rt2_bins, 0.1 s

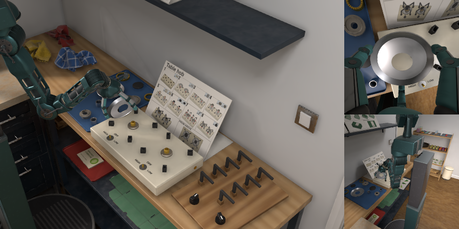R 431 -200 145, 32 -19 -93, -64 -76 -7, 139, tips 0 -77 153, 68 39 153, -67 39 153. Base. Camera -404 -1516 1343, 51 59 -63, 76 -66 0

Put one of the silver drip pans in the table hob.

0 130 118 127 141 135 99 41 128 128 128 128 128 128 128 128 128 128 128 128
